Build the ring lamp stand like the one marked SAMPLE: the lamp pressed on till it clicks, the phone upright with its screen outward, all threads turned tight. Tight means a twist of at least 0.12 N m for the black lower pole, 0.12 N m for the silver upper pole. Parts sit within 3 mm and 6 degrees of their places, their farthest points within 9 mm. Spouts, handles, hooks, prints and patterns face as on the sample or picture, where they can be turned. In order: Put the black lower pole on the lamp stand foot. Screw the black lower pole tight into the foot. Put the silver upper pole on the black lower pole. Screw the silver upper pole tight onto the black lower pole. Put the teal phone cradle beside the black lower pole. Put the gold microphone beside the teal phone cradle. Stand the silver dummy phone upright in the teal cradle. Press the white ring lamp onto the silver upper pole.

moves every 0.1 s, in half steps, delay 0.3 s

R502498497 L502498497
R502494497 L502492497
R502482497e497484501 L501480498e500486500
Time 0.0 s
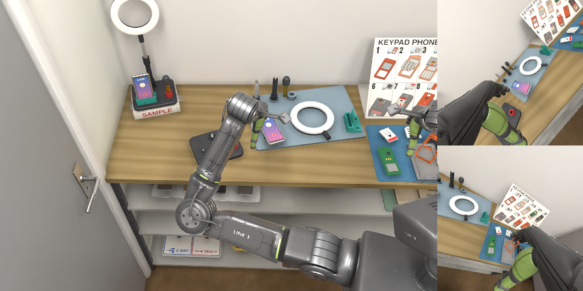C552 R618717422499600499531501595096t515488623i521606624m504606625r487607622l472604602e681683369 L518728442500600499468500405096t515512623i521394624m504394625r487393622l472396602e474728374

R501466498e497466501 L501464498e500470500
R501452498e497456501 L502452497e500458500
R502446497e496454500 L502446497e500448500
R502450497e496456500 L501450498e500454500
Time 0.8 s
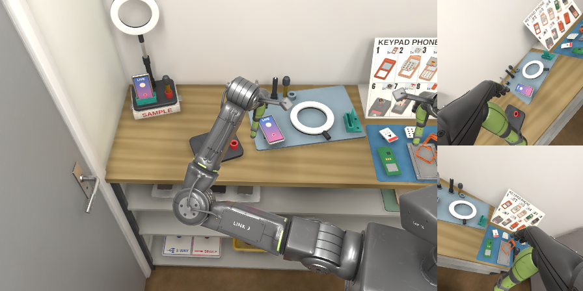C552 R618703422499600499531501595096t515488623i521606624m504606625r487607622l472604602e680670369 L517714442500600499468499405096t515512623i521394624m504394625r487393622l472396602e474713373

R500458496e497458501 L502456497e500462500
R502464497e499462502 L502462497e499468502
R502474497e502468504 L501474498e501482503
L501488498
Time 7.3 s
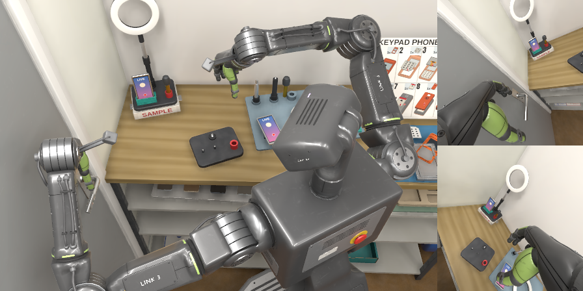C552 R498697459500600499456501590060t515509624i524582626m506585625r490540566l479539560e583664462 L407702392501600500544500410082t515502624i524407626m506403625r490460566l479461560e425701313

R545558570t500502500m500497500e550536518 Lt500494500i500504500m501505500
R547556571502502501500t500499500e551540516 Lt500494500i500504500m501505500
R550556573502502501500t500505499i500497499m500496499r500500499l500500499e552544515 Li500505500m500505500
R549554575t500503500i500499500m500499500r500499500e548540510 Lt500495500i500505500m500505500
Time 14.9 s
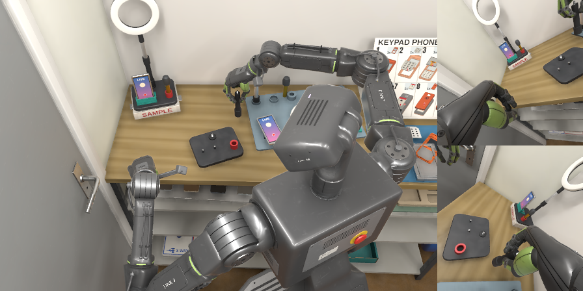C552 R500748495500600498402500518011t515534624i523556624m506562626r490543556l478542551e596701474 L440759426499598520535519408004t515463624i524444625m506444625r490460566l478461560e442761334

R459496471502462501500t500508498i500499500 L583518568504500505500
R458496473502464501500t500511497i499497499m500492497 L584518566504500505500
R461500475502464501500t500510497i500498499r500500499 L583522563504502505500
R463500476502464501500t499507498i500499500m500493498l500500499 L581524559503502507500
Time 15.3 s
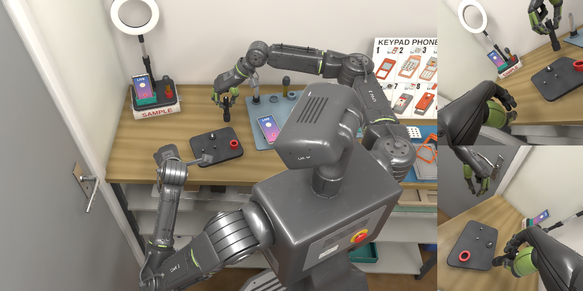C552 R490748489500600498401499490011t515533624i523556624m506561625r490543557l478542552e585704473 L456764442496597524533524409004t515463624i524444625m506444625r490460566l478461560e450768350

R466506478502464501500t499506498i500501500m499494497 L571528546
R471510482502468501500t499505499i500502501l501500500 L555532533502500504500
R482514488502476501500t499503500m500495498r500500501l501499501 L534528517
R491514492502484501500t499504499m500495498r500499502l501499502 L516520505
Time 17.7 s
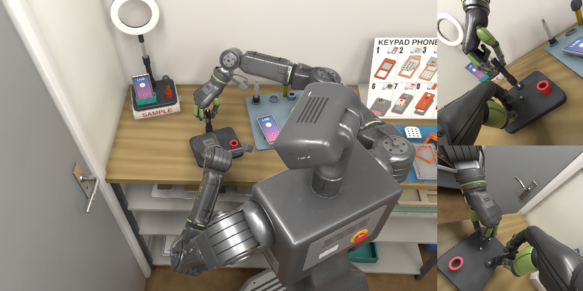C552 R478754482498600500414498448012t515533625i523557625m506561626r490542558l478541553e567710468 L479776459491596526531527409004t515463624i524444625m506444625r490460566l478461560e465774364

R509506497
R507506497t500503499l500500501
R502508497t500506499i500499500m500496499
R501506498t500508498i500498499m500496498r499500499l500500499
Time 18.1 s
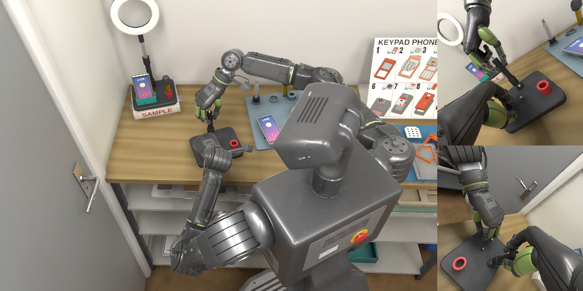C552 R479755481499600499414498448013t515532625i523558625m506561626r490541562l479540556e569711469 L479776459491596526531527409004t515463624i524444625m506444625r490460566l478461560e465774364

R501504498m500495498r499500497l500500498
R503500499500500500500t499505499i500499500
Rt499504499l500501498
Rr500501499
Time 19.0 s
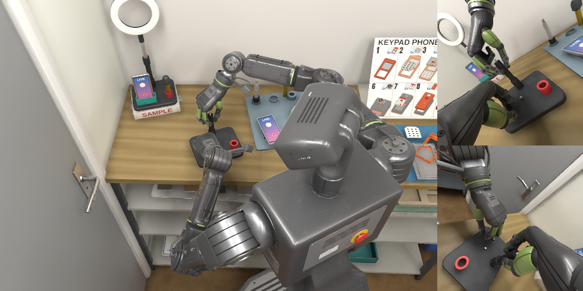C552 R480757481499600498414498449011t516534624i523557625m506562626r490542560l478541554e569712469 L479776459491596526531527409004t515463624i524444625m506444625r490460566l478461560e465774364

R507500500500574500500t499507498i500498499m500492497r500501500 L504514498
R507498500500576500500t499508498i500497499r500501498l500501498 L504514498
R507498500500574500500m499489496 L501514498
R507500500498574499500i499497499m499490496r500501497e498474499 L501520498500500500500
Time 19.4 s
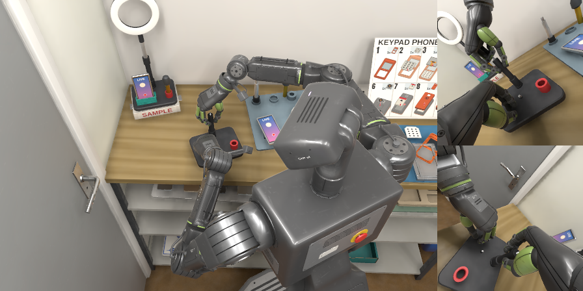C552 R480758481499600498401499486011t516535624i523558625m506564626r490541562l479540556e578706472 L479778459491596526531527409004t515463624i524444625m506444625r490460566l478461560e465774361

R506500499498578499500t500504499i499498500l500501498e489508498 L500524500t500503501
R504500498498586499500t499502499i499500500m500490497r500501497l500501498e474524495 L500528500
R503500499498594499500t499500500i500501501m500490497 L501530503t500506502
R503500499499602497500t499498500i500501500r500500499 Lt500507502
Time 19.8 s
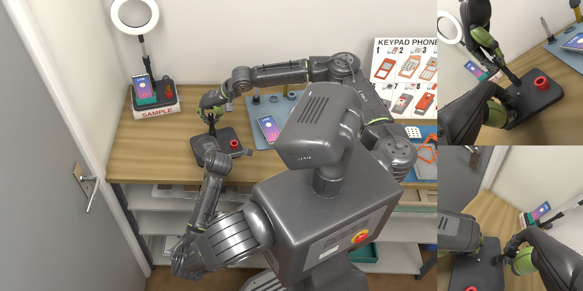C552 R480758480499600498408500539008t515538624i523556624m506566627r490542559l478541554e579701472 L479779459491596527531529409001t515459623i524444625m506444625r490460566l478461560e465775361

R504500500499606497500r500499501l501499501e416492472 Lt501508503
R504502500499606497500t500499500m500490497r500499502l501499502 Lt501509503
R503502499499606497500i499496499r500499503 Lt501510503
R502500497499606497500t501504499i498493498m500491497r500500501e406506446 Lt501512504
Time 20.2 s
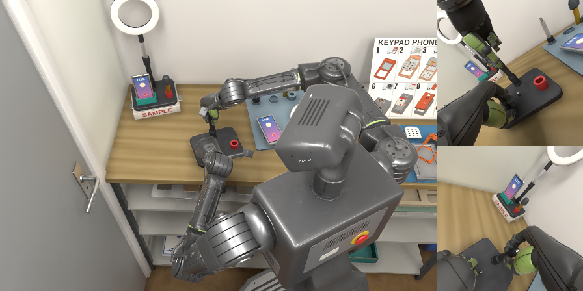C552 R480757480498600498455501589012t515537623i524560626m507568628r490543557l478542552e566702468 L480779458491596528531529409000t514458622i524444625m506444625r490460566l478461560e465776360

R502500497499594497500m499493497 Lt502512504
R502500497498574496500m499494498r500501499l500500499 Lt502513504
R503500495498548496500t499503499m500496498 Lt502513504
Rm500497499 Lt502514504
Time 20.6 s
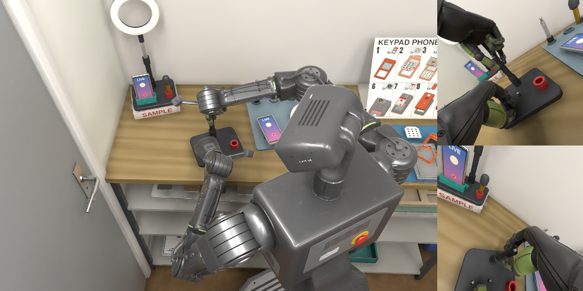C552 R480758481498600499529501596012t516536624i525564626m507563627r490542559l479541554e548703458 L480779459491596528530529409000t514459623i524444625m506444625r490460566l478461560e465775361

R503500495498506499500t498503499m500498499 Lt502515504
R503500495i499493498
Lt503516503
R502500497498486499500t499502499i499496499m500499499 Lt503516503
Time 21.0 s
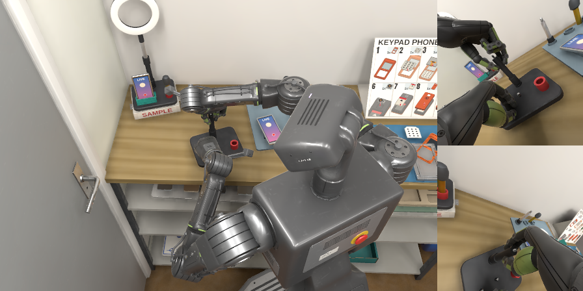C552 R480758481499600499555501583012t516536624i525563626m506562626r490542559l478541553e542705454 L480779459491596528531529409001t514459624i524444625m506444625r490460566l478461560e465775361

R501502498498464499500t501500500i499500500m500500501 Lt503517503
R500502500500438500500t500497500i499502500m500502500
R499502502499410502500t500495500i499504500m500505500e578484553 Lt503518503
R501502503497394501500t499493500i499505499m500507499r500499502l500500502 Lt503518504
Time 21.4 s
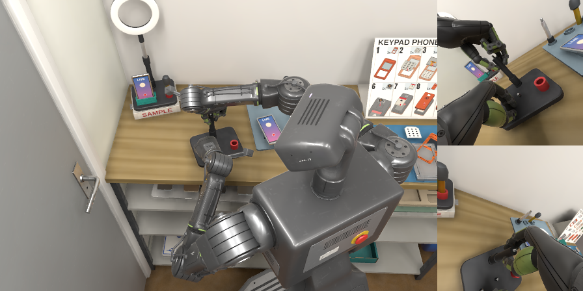C552 R479758481499600499550501587012t516536624i525564626m506562626r490542559l478540553e545705456 L479779459491596528531529409001t515460624i524444625m506444625r490460566l478461560e465775361

R502502504500388500500i499503499r500499504 Lt503519504
R502500504499388502500t499496500i500500499r500499504e597500541
R503500502499388502500t499498501m501500500r500499505l500500502 Lt503520504
R503500502499396502500t500498501m500499500r500499503e572502521 Le505504489
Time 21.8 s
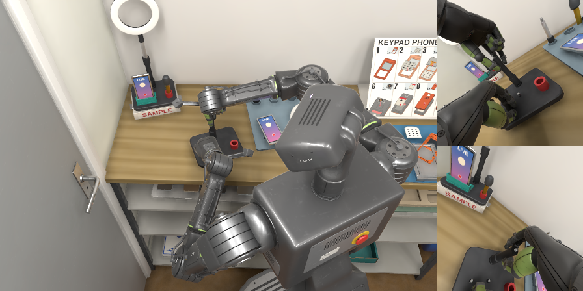C552 R480758481499600498485501599023t516530624i524568626m506567626r490542560l478540554e563702467 L479779459491596528531530409002t515460623i524444625m506444625r490460566l478461560e465775360

R504502505501410503500m500498500 Lt504520504
R503498507501418503500r500500501l500500502e532506509 Lt504521504
R501500506499422502500
R500500504500424500500r500500501
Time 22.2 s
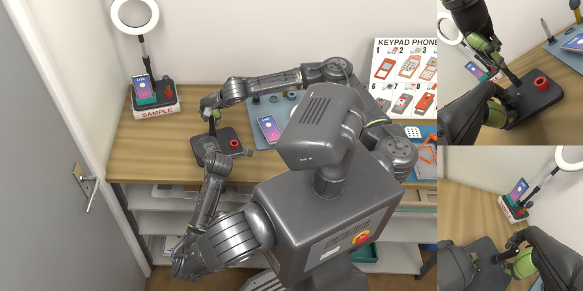C552 R480758481500600499419501558026t515527624i524568625m506568626r490540565l478540556e578703472 L479779459491596528531530410002t515461623i524444625m506444625r490460566l478461560e465775360

R501502506500426500500t500503500i500498500m500497500l501499502 Lt504521504
R500500504500422500500t500506500i500495500m500494500
R501500503500416500500e450550482
R501502503502416501500t500505500i499495500m500500499e431546474
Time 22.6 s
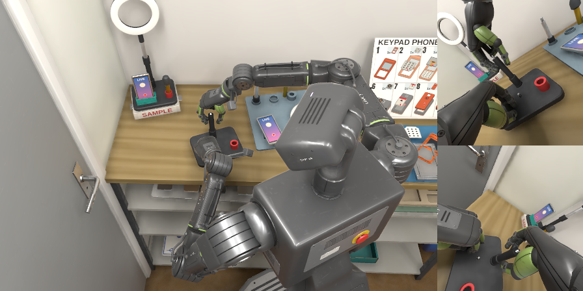C552 R480758481499600498400499505026t515527625i524568625m506567626r490540566l478540558e579708472 L479779459491596528531530410002t515461623i524444625m506444625r490460566l478461560e465775360

R502504501500426500500t500505500i499495500 Lt504521504
R502500501500448500500t500505500i500495500
R502500501500494500500t499503500i500495500 Lt504521504
R502500501501538498500t499500499i500495500
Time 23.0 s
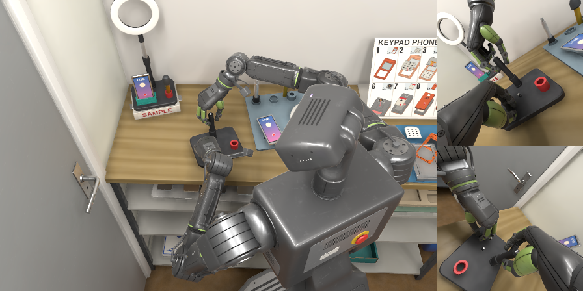C552 R480758482499600498414498449015t516533625i524562625m506564625r490540566l479539559e565716467 L479779459491596528531530410003t515461624i524444625m506444625r490460566l478461560e465775361

R502500501501568498500
R502500501500582500500t501510497i499497498m500498499r500500499e577494524
R502500501501586503500t502517495i498494497m500494498r500500497l500500497
R499498502499584502500t502521493i498492496m500492497
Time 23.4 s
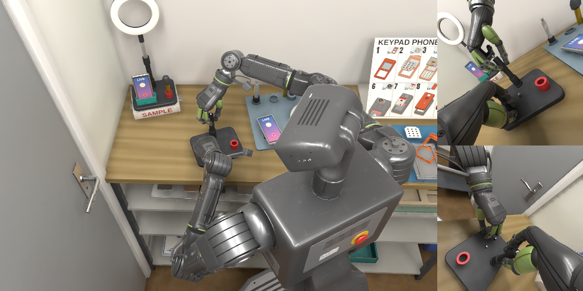C552 R480758482500600498412499453013t514534625i524557626m506565625r490540566l479539559e571716469 L479779459491595528531530410003t515461624i524444625m506444625r490460566l478461560e465775361

R499498502499580502500t502517494m500491497r500500497e517484506 Lt503522503
R498498503500582500500r500500497l501501498
R498498503498586499500i498491497m499490497l501501498
R498498503498590499500t501513495i498492497m499491497r500500497l501501498
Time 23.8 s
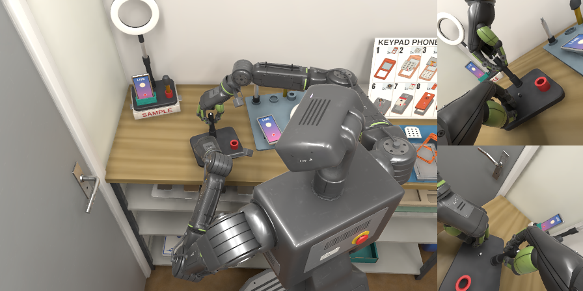C552 R480758481499600498401499513008t515538624i524557625m506566625r490540563l479539557e580713472 L479779459491595528531530410003t515461624i524444625m506444625r490460566l478461560e465775361

R498498503500600500500t501514495r500500497l500500498
R500498504500608500500t500512496i498493497m500492497l500500498e428488479
R498496506498612499500t500510497i499494498m500493498r499501497l500500498
R501496506499614497500t500512496i499493497m500492497l500501498
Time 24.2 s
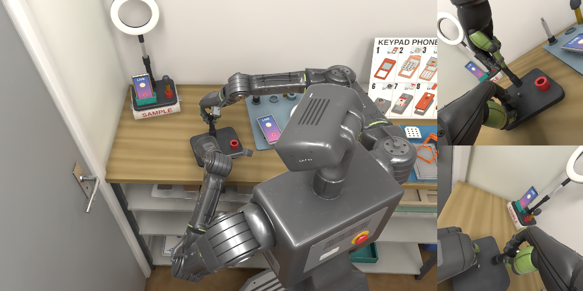C552 R480758481499600498428501569008t515538624i524557625m506565625r491540560l479540555e573711470 L479779459491595528531530410003t516462623i524444625m506444625r490460566l478461560e465775361

R503496507499614497500t500515495i498492497e399498447
R504498505501606498500t500517494i498492497m500491497r500501499l500501499e407482442 Lt502521504
R505496503501586498500m500491496r500502499
R506496502499552497500t500511496i499495498m500494498r500501499
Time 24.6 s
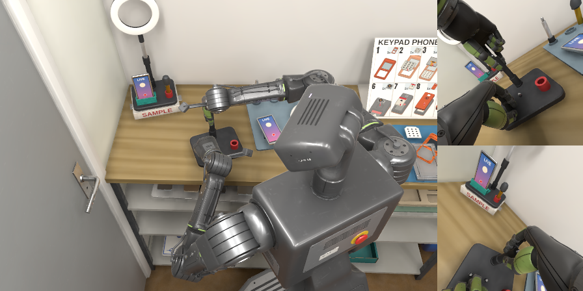C552 R479758481499600498502502600008t516537624i524557625m506565625r490541557l479541552e553710462 L479779459491596528531530410003t516462623i524444625m506444625r490460566l478461560e465775361

R507496500498502499500t500502499i500499499m500499499r500499500 Lt501521504
R507496500499456502500t500498500i500501500m500502500
R507498500499418502500t499496500i500503500m500504500e574486555 Lt501520504
R508498498500396500500t498491500i500508500m500507500r500500501l500499501 Lt501519504
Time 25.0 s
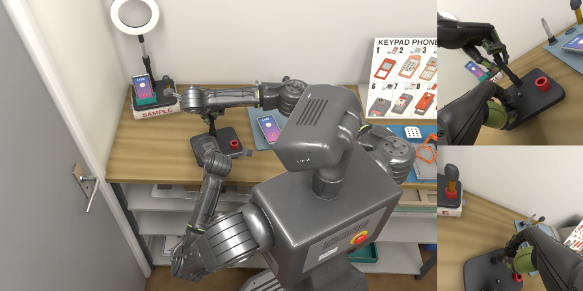C552 R478758482499600499551501586009t516537624i524557625m506565625r490542556l478542551e544709455 L479779459491596528531529410003t516462623i524444625m506444625r490460566l478461560e465775361

R507500497500386500500t498491500i500509500m500504500r500498503
R505502496497384501500t498492500i499509500m500499500r500499505l500498505
R504502498497384501500t499497500i499503500m500496500l500499504e594506535 Lt503519504
R504502498499388502500r500500503
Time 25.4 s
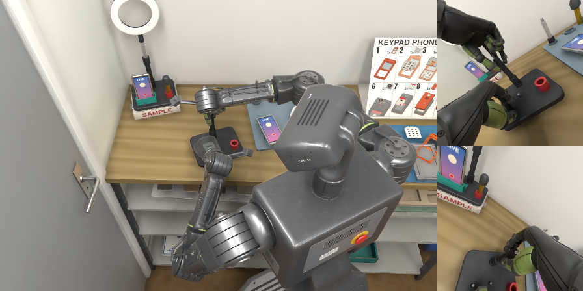C552 R479758482499600500493500600021t516531625i524563625m506570625r490541557l478541552e561707466 L479779459491596528531530410003t515461623i524444625m506444625r490460566l478461560e465775361

R503500499501398503500t500501500r500500502l500500502e563494517
R503502499499410502500r500500502 Lt504519504
R501498503499416502500r500500502l501500502
R501500503498420503500r500500502
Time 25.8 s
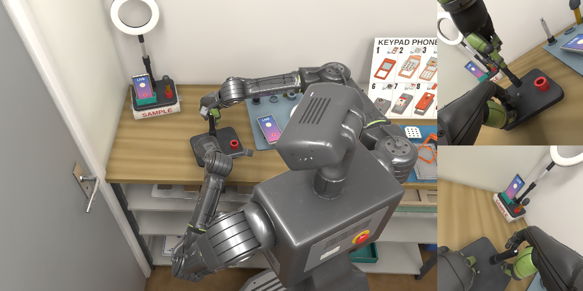C552 R480758481500600499423501563027t515526625i523568625m506567625r490539562l478540556e577707472 L479779459491596528531530410003t514461624i524444625m506444625r490460566l478461560e465775360

R502502504500422504500r500500502l501500502 Lt504520504
R502502504501420503500
R500500504500416500500r500501501 Lt504520504
R498500503500416500500t500506500i500496500m500495500r500501501l500499501
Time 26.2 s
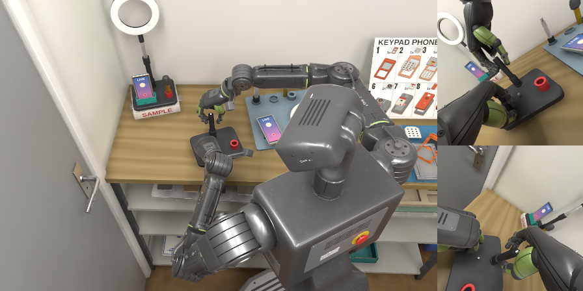C552 R481758481500600498400500508026t515526625i523567625m506567625r490539564l479540558e579711472 L479779459491596528531530410002t515461624i524444625m506444625r490460566l478461560e465775361

R499502502502426501500 Lt504521504
R501500503502440501500i500496500m500495500
R501500503500466500500t500505500i500496500m500501500
R501500503500488500500t500505500i500496500m500501500
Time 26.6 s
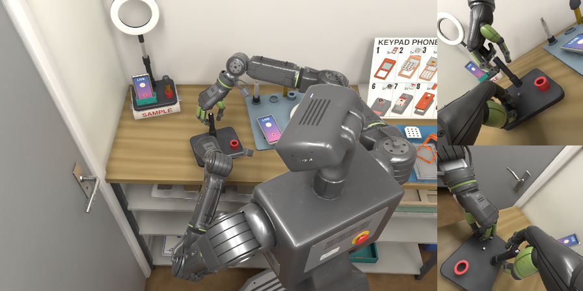C552 R480758482499600498413498450022t515529625i523566625m506565625r490540566l479539560e566715468 L479779459491596528531530410002t515461624i524444625m506444625r490460566l478461560e465775361

Rt500500499i500496500
Rt500499499i500496500
Ri500496501
Ri500495500
